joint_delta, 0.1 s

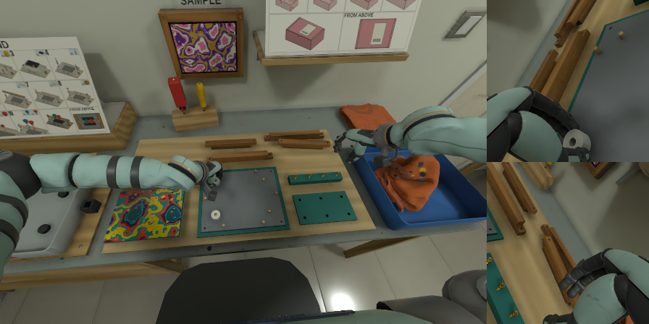R joints 45 102 -53 128 81 -43 46, 421 -330 169, 0 0 -100, 94 34 0, 32, tips 12 17 104, 18 62 105, 3 62 105. L joints 70 48 -86 117 49 -68 91, 433 55 48, 0 0 -100, -86 50 0, 20, tips 13 -23 104, 18 -54 106, 4 -56 106. Torso joints 263. Base. Camera 124 -8 580, 58 -5 -81, -8 -100 1

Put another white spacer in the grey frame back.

R500500500500500500500501t500500500i500500500m500500500 L492496498493490505498485t501493498i500504499m500503499 B500500500
